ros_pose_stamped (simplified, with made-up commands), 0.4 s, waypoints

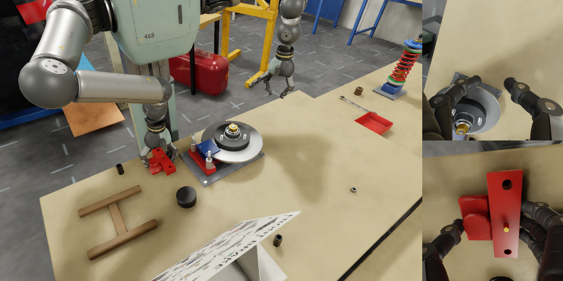R 305 -152 28, -1 -8 -100, -1 100 -8, 72, tips 0 -47 145, 23 42 147, 0 42 147, -23 42 147. L 377 343 193, 0 2 -100, 92 40 0, 31, tips 0 25 145, 23 -102 129, 0 -23 147, -23 -103 129. Base. Camera 942 -350 707, -61 42 -67, 55 83 1
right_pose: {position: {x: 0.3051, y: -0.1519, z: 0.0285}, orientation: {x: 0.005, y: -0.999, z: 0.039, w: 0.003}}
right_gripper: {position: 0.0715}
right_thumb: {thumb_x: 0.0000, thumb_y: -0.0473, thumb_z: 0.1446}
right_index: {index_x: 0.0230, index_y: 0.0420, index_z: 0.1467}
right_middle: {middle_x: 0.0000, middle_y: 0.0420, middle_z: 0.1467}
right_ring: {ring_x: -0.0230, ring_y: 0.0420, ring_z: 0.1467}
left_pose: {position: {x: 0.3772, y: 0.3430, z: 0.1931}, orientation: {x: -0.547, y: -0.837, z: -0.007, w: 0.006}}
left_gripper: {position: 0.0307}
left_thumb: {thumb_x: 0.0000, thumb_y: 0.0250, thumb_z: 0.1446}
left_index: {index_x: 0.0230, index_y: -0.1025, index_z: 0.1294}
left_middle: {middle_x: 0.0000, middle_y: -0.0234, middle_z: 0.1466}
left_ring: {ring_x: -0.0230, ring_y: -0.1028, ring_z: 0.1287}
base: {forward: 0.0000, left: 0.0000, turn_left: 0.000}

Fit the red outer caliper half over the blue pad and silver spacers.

right_pose: {position: {x: 0.3167, y: -0.1334, z: 0.1566}, orientation: {x: 0.195, y: -0.980, z: 0.038, w: -0.005}}
right_gripper: {position: 0.0571}
right_thumb: {thumb_x: 0.0000, thumb_y: -0.0132, thumb_z: 0.1376}
right_index: {index_x: 0.0230, index_y: 0.0224, index_z: 0.1436}
right_middle: {middle_x: 0.0000, middle_y: 0.0206, middle_z: 0.1436}
right_ring: {ring_x: -0.0230, ring_y: 0.0216, ring_z: 0.1437}
left_pose: {position: {x: 0.3769, y: 0.3434, z: 0.1932}, orientation: {x: -0.547, y: -0.837, z: -0.007, w: 0.006}}
left_gripper: {position: 0.0310}
left_thumb: {thumb_x: 0.0000, thumb_y: 0.0248, thumb_z: 0.1446}
left_index: {index_x: 0.0230, index_y: -0.1024, index_z: 0.1295}
left_middle: {middle_x: 0.0000, middle_y: -0.0235, middle_z: 0.1465}
left_ring: {ring_x: -0.0230, ring_y: -0.1035, ring_z: 0.1284}
